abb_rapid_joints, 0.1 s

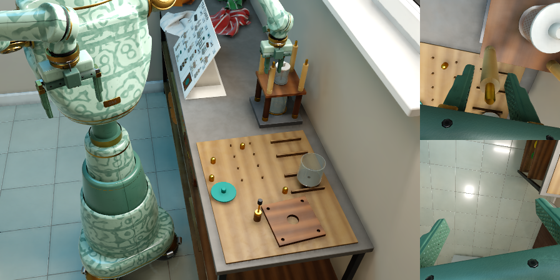R joints 131 35 -107 92 -98 119 -166, 430 -180 617, 1 -1 -100, 0 100 -1, 110. L joints 32 109 -73 97 121 -57 -22, 203 631 286, 0 0 -100, 37 93 0, 40. Torso joints 529. Base. Camera 1282 -358 1314, -59 39 -70, 53 85 3
T_ROB_R: MoveAbsJ [131.0,34.8,-106.6,92.2,-98.4,118.6,-165.7], vmax, fine, tool0;
T_ROB_R: g_MoveTo 110.0;
T_ROB_L: MoveAbsJ [31.9,108.9,-73.3,96.9,120.5,-56.7,-21.6], vmax, fine, tool0;
T_ROB_L: g_MoveTo 39.8;
Set_torso [529.0];
Set_base [0.0,0.0,0.0];

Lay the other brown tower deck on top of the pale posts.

T_ROB_L: MoveAbsJ [32.6,113.6,-69.7,99.3,124.7,-62.1,-21.1], vmax, fine, tool0;
